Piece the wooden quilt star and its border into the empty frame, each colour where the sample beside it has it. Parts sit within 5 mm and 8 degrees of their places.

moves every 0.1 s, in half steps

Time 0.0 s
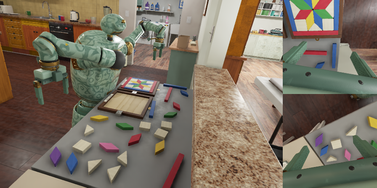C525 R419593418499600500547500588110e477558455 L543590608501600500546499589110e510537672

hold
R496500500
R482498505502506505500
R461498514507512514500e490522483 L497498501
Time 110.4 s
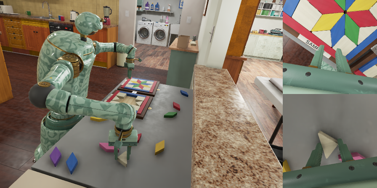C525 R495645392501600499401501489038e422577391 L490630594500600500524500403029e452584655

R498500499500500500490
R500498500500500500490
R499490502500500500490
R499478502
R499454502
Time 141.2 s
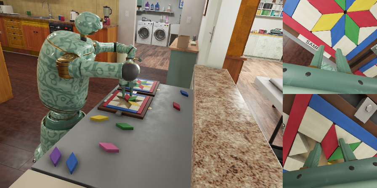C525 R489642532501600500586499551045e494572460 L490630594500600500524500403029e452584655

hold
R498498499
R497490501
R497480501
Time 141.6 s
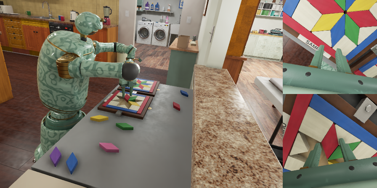C525 R488641532501600500586499551045e494572460 L490630594500600500524500403029e452584655

R498460499
R500442500
R500450500
R499468502
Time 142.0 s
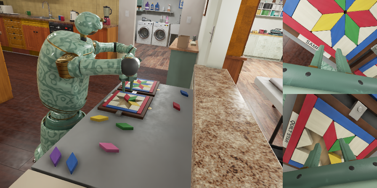C525 R488631532501600500586499551045e493566460 L490630594500600500524500403029e452584655

R498484499499500502500
hold
hold
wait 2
B500501498
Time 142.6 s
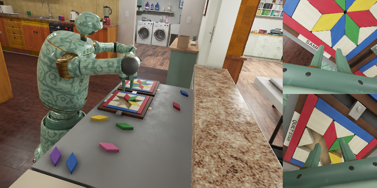C525 R488630532500600500586500551045e493565460 L490630594500600500524500403029e452584655

B500503491
B499507481
B499512471
B499517461
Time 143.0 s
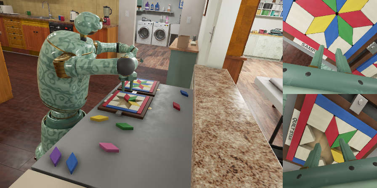C525 R488630528500600500589500545045e489565457 L493630590500600500517500401029e458584654

B499520452
B499523444
B500525436
B500527431
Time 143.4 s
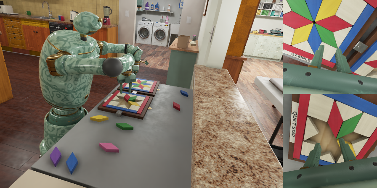C525 R486630520500600500595500531045e475565449 L501630581500600500501500400029e478584649

B499529427
B499531425
B499532422
B499531423
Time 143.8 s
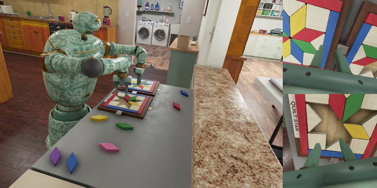C525 R480630508500600500600500505045e453565442 L511630562500600500475500403029e503584636

B500531423
B500530427
B499528431
B499525436
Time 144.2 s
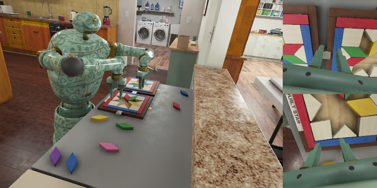C525 R473630498500600500599500483045e432565440 L514630545500600500455500411029e524584618

B499523443
B499520452
B499516461
B500512469
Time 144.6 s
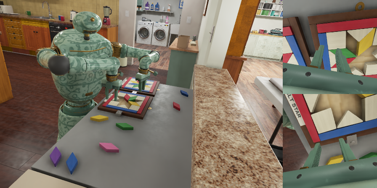C525 R467630494500600500595500469045e417565442 L515630534500600500443500418029e535584603

B500508480
B500504490
hold
hold
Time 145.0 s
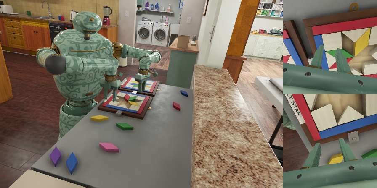C525 R466630492500600500594500467045e413565443 L515630531500600500440500420029e538584599

hold
hold
R497498497500502500507 L503498503500496500523
R496498489500508500500 L508498506500488500500
R490500474500520500500 L525500513500472500500
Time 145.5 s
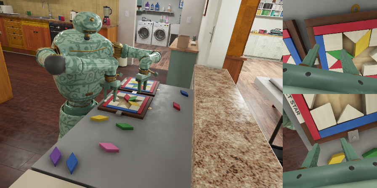C525 R466630491500600500593500464052e412565442 L516630532500600500444500417052e538584600

R480500456500532500500 L540500522500452500500
R472500435500546500500 L560498533499430502500
R468502423498556499500 L572498540499416502500
R468512423498558499500 L579500544501408503500
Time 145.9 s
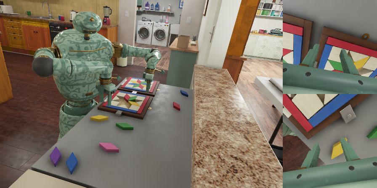C525 R460630478501600500577500436052e401566436 L528630539499600499490499401052e536581611

R470522430500552500500 L582500543499406502500
R478532446499538502500 L584498543500406500500
R486534468499524502500 L583498545500406500500
R494526484498512499500 L585498546498404499500
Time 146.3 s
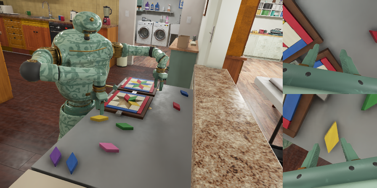C525 R456637466500600500554500416052e392571433 L547630548499600498559499419052e533579620

R498514495498504499500 L584498543498404499500
R497504501 L584498543498406499500
L583500545498406499500
L583500545498406499500
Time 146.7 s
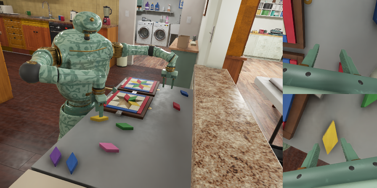C525 R455639465500600500552500415052e391572432 L565630558501600496598498479052e531578625

R500500500 L585500546501406498500
L585500546501408498500
L582502543499412497500
L576510540499424497500e508496482
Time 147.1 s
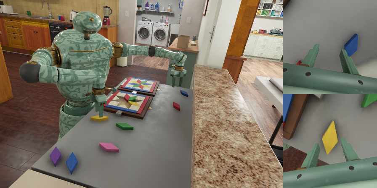C525 R455639465500600500552499415052e391572432 L584631568504600497587498549052e532579622

L565520535501444498500
L550528526501466498500
L530532516501484498500
L515524506
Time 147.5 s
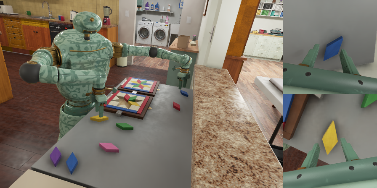C525 R456639465500600500552499415052e391572432 L595637574505600499569497573052e534579618

L504514502
hold
hold
hold
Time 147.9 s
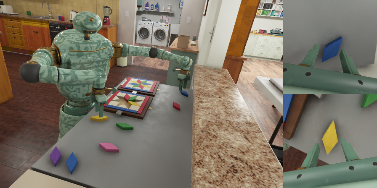C525 R455639465500600500552499415052e391572432 L596638575506600499569497573052e534580617

hold
hold
R499510502
R499522502
R500526500
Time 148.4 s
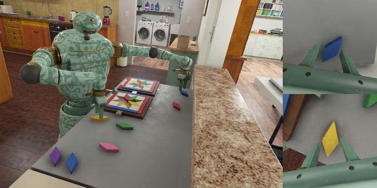C525 R455642466500600500552500415052e392574432 L596638575506600499569497573052e534580617

R500524500
R500516500
R500508500501500498460
R500502500501500498460
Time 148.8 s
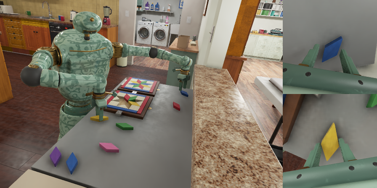C525 R456645465501600500552500415040e392576432 L596638575506600499569497573052e534580617

R499498502500500500460
R499498502500500500490
R500496500500500500490
R498490499500500500490
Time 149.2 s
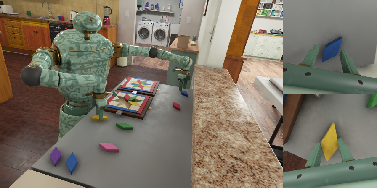C525 R456645466501600500552500415039e392576432 L596638575506600499569497573052e534580617

R500478500
R499454502
R501434507500502500500
R509440524501510498500
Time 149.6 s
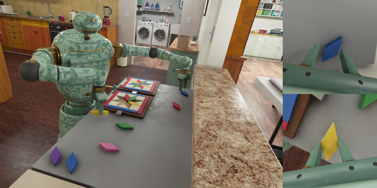C525 R456634466501600500551499414039e391571432 L596638575506600499569497573052e534580617

R517458545501518498500
R529478574499530497500
R540492598500542496500
R546498614498548495500
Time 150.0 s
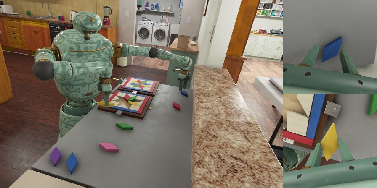C525 R463630484504600499527498404039e403570437 L596639575506600499569497573052e534580617

R550500620498550495500
R552500626499552493500
R551502623499550493500
R546508614498542495500
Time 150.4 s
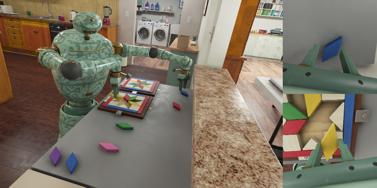C525 R475631512507600496489497401039e426573452 L596638575506600499569497573052e534580617

R540516603500534496500
R529524574499520497500e545530561
R517526545499510497500
R508520521
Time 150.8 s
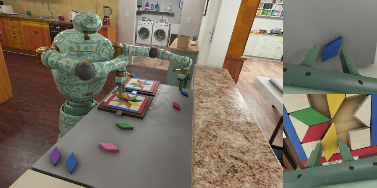C525 R480636526508600494475496403039e438579466 L596638575506600499569497573052e534580617

R501512507
hold
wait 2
R500500500
R503502499501500498500
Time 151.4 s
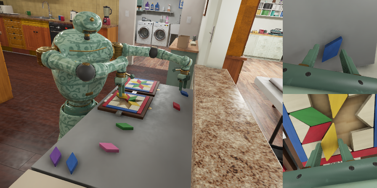C525 R481637526508600494475497403039e438580467 L596638575506600499569497573052e534580617

R503504499
R500506500
R497506501
R494504504
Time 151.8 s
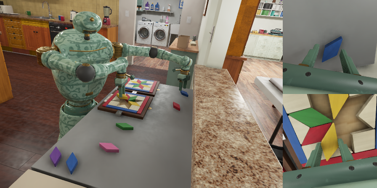C525 R481638526509599495475497403039e438581467 L596639575506600499569497573052e534580617

R491502505
R492504503501500503500
R496508500502500505500
R500510500504500506500
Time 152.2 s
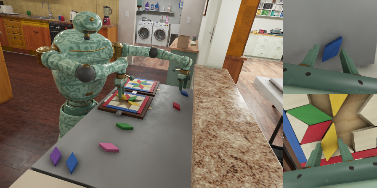C525 R480640527507600496475497403039e438582467 L596638575506600499569497573052e534580617

R500508500506500507500
R500508500506500507500
R500508500505500504500
R500504500503500503500
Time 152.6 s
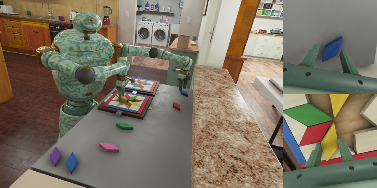C525 R480642527502600500475500403039e438584467 L596638575506600499569497573052e534580617

hold
hold
R498500499500500500510 L500510500
R498500499500500500506 L503520499501500498500
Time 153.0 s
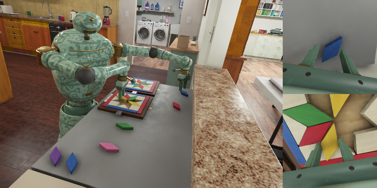C525 R480642527501600500475500403049e438584467 L596639575506600499569497573052e534580617

L509518495
R499498502 L515510496
R500492500 L519506495
R500482496 L518506495
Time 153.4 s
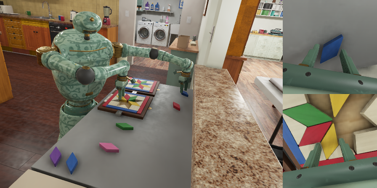C525 R480642527501600500475500403045e438584467 L599643574506600499569496572052e535582613

R502468481500504500500 L510508498
R505458465500508500500 L503512499
R508466436500510500500 L500508500
R516478404500516500507 L500502500498500499460
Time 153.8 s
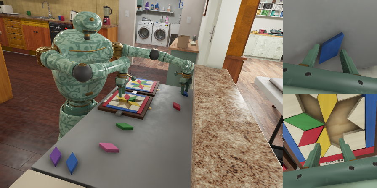C525 R482634518501600500470500405045e435579461 L601645573506600499569496573052e536583611

R518490384500520500500 L498498499498500499460
R518496375500520500500 L497498501500500500460
R518500370500522500500 L499498502500500500490
R520500371500522500500 L500498500500500500490
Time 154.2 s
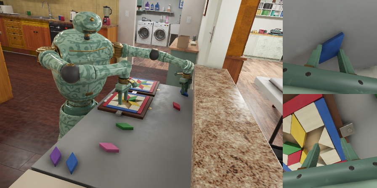C525 R486633491501600500455501411052e424577450 L601645573507600499569496572040e536583611

R521500372497520501500 L499498502500500500490
R519500373497520501500
R517506381498518499500 L495494502
R515514395498514499500 L490490502
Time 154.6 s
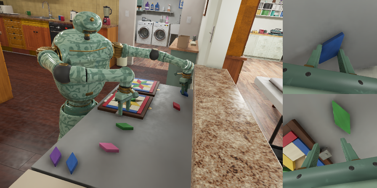C525 R491634462500600500442500418052e419576446 L600645573507600499569496573040e535583612

R511520426 L481488505
R508522453498502499500 L475486507
R505516478 L482482507
R502508495 L492474503
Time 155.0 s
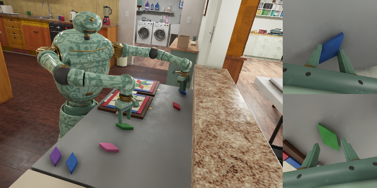C525 R492638450500600500440500420052e420578446 L596642574507600499569496573040e534581617

R500504500 L496454498500502500500
L492438494500506500500
L472446483500516500500
L451464472500530500500
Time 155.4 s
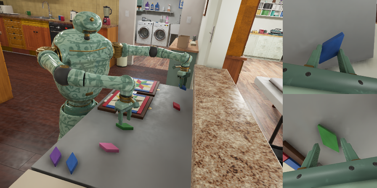C525 R493639450500600499440499420052e420578446 L594631572507600498573496568040e533578619

L428482455497546501500
L408494442497558501500
L395498436497564501500
L389500434497568503500
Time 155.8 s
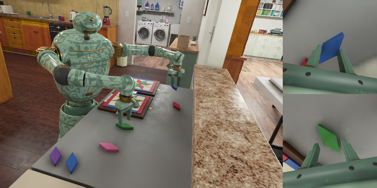C525 R493639450500600499440499420052e420578446 L578629563506600495592496539040e531578624

L389500434497570503500
L388500431497570503500e507498484
Re498508499 L386500430497570503500
L386500432496570505500
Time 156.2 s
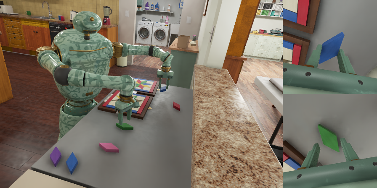C525 R493639450500600499440499420052e420579446 L551629546501600491598497481040e532578621

L391500435498568505500
L391498435498568504500
L387500435498568504500
L388502436498564504500e518506418
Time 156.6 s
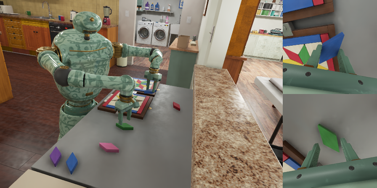C525 R493639450500600499440499420052e420579446 L527629531494599491576499435040e537581608

L400510443498552505500
L412518451498542504500
L435528463499526502500
L460530476497510501500
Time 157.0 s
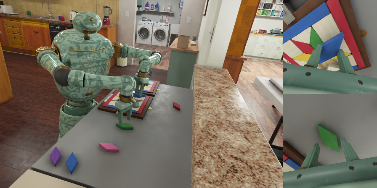C525 R493639450500600499440499420052e420579446 L508633520489599494551500414040e538584592

L479522489497504501500
L493510497
hold
hold
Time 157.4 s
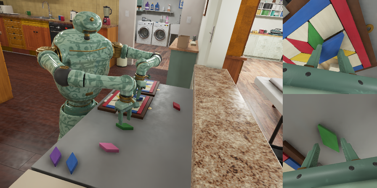C525 R493639450500600499440499420052e420579446 L506637519489599493549500413040e538586590

hold
L499500502
L497502501
L496506498
L498506499
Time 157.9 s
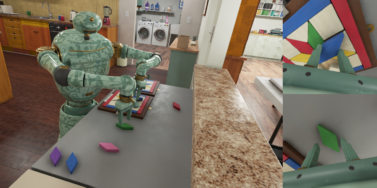C525 R493639450500600499440499420052e420579446 L505638519489599493549500413040e538587589

L500506500
L502504501
L505502502
L508502501
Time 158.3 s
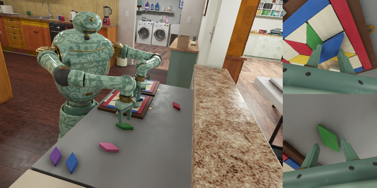C525 R493639450500600499440499420052e420579446 L506639519489599493549500413040e538587590

L508502501
hold
L500500500
L500504500502500496500
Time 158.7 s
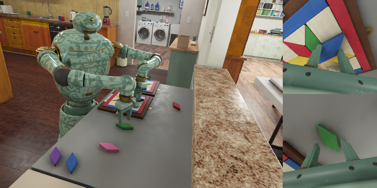C525 R493639450500600499440499420052e420579446 L507639518489599493549500413040e538588590

L497508501501500492500
L497510501500500489500
L497510501501500487500
L497506501502500490500
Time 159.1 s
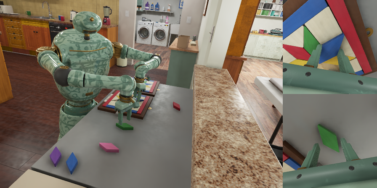C525 R493639450500600499440499420052e420579446 L507642518496600494549497413040e538588588

hold
hold
R500510500 L500500500500500500510
R500520500 L500500500500500500506
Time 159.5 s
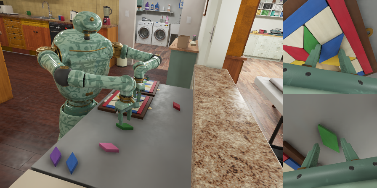C525 R493640450500600499440499420052e420580446 L507642518498600495549496413050e538588587

R499526502
R499526502501500498500
R500516500 L499492502
R500506500500502500460 L504484502500496500500
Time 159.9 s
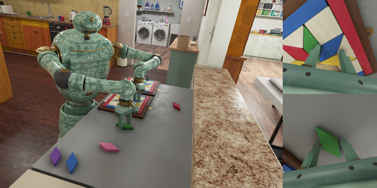C525 R493645450501600500440500420052e420583447 L507641518498600495549497413046e538588587

R499502502500502500460 L520472500500490500500
R497500501500500500460 L539462500500482500500
L565468500503472499500
L590480500503462499507
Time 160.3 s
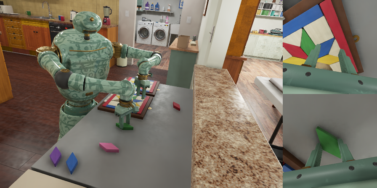C525 R493645450501600500439500420039e420583447 L516635518499600495561497421046e538583590

L606492498503454499500
R500498500 L612498499503450499500
R500490500 L616500499503448497500
R499478502 L618500500503448497500
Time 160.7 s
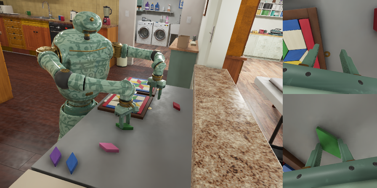C525 R493645450501600500439500420039e420583447 L540634518501600498586498448053e539581592

R498454504 L616500499503450499500
R499434506500496500500 L614500500503452499500
R497440521501486498500 L606506498503458499500
R493460541501472498500 L594512500503468499500
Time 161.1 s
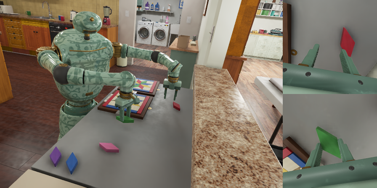C525 R493633452502600500443500418039e419576446 L565634518500600500598500481053e538581585

R489478569499454497500 L570516500501480498500
R486492592500440496500 L544518500499490497500
R483498608502430495500 L520512500
R482498616502424495500 L505506498
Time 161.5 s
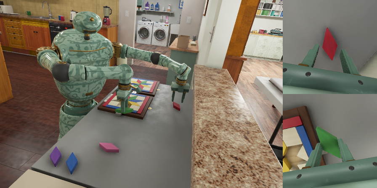C525 R490631471505600500483501401039e419574446 L576638518500600500600500492053e538583579

R479498622504422495500
R480500620504424495500 L500500500501500498500
R481508612504436495500
R483516598503452497500
